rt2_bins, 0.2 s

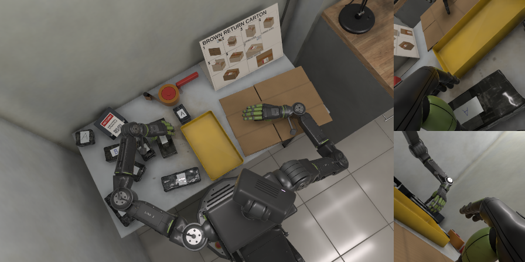R 372 -274 72, 45 70 -55, 13 56 82, 96, tips 15 -11 123, 21 106 124, 4 106 125, -13 107 122, -28 104 102. L 521 142 65, -1 0 -100, 17 99 0, 96, tips 15 9 124, 21 -103 125, 4 -103 125, -12 -103 122, -28 -102 103. Base. Camera 52 121 1482, 27 -9 -96, -51 -86 -6

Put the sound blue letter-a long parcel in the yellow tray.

0 128 128 128 128 128 128 0 128 128 128 128 128 128 128 128 128 128 128 128 128 128 128 126 125 113 128 128 128 0 128 128 128 128 128 128 128 128 128 128 128 128 128 128 128 128 128 128
